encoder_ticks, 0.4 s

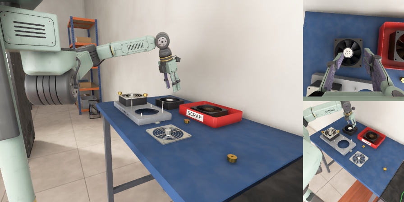R joints -55 104 76 102 90 86 -40, 794 20 117, 37 1 -93, -14 -99 -6, 57. Torso joints 579. Base. Camera 95 -542 255, 68 70 -24, 72 -69 1
1417,3230,2915,3210,3070,3031,1593,57,579,0,0,2048

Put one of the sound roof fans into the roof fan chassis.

1530,3222,3007,2950,2938,3158,1749,57,578,0,0,2048
